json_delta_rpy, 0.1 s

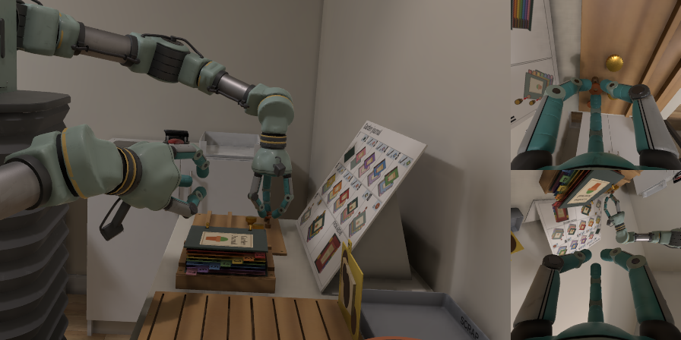R 424 -100 998, 59 78 -22, -36 50 79, 17, tips 0 -16 146, 14 8 147, -14 8 147. L 602 319 846, 0 0 -100, -84 -54 0, 15, tips 0 16 146, 14 -8 146, -13 -7 146. Base. Camera 414 -905 1168, 12 98 -18, 99 -11 6

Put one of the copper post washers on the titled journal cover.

{"left": {"position": {"x": -3.4, "y": -7.2, "z": 18.3}, "rotation": {"roll": 0.0, "pitch": 0.0, "yaw": 4.1}, "grip": 0.00}}
